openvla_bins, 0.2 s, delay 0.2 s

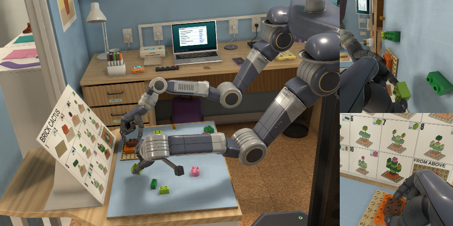R -147 103 1401, 7 99 -14, -100 7 1, 20, tips 16 22 124, 15 68 125, 6 45 63, -10 43 56, -22 42 51. L -107 183 1234, -57 62 54, -31 45 -84, 17, tips 15 -24 124, 15 -65 125, 7 -45 62, -10 -43 56, -22 -42 51. Base. Camera 1606, -8 -89 -45

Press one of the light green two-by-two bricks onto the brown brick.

138 108 141 128 128 128 97 127 129 128 128 128 128 128 128 130 128 127 128 128 127 129 122 107 153 126 114 120 3 128 128 128 128 128 128 128 128 128 128 128 128 128 128 128 128 128 128
